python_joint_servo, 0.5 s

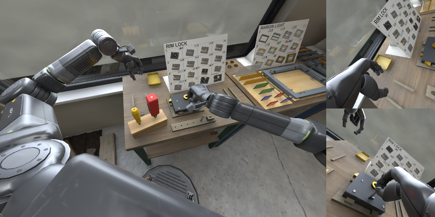R joints 77 30 -89 112 24 -53 67, 500 38 114, 27 23 -94, 78 52 35, 0, tips 15 41 123, 24 52 125, 6 52 125, -10 43 56, -22 42 51. L joints 66 67 -51 100 73 -72 28, 516 355 172, -9 -12 -99, -100 5 8, 46, tips 15 -17 124, 23 -77 125, 6 -77 126, -10 -40 66, -22 -39 59. Torso joints 260. Base. Head 21 51. Camera 97 29 559, 54 23 -81, 36 -93 -2
right.servo_j([1.349, 0.525, -1.556, 1.950, 0.422, -0.926, 1.167])
right.gripper.move(0.000)
right.move_thumb(0.015, 0.041, 0.123)
right.move_index(0.024, 0.052, 0.125)
right.move_middle(0.006, 0.052, 0.125)
right.move_ring(-0.010, 0.043, 0.056)
right.move_little(-0.022, 0.042, 0.051)
left.servo_j([1.144, 1.172, -0.886, 1.751, 1.273, -1.260, 0.494])
left.gripper.move(0.046)
left.move_thumb(0.015, -0.017, 0.124)
left.move_index(0.023, -0.077, 0.125)
left.move_middle(0.006, -0.077, 0.126)
left.move_ring(-0.010, -0.040, 0.066)
left.move_little(-0.022, -0.039, 0.059)
torso.move(0.260)
base.move(0.000, 0.000, 0.000)
head.move(0.366, 0.886)

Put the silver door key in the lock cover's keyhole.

right.servo_j([1.336, 0.523, -1.558, 1.944, 0.407, -0.921, 1.169])
right.move_thumb(0.017, 0.050, 0.120)
right.move_index(0.023, 0.047, 0.123)
right.move_middle(0.006, 0.047, 0.122)
right.move_ring(-0.010, 0.043, 0.055)
right.move_little(-0.021, 0.041, 0.052)
left.move_ring(-0.010, -0.041, 0.066)
left.move_little(-0.021, -0.040, 0.059)
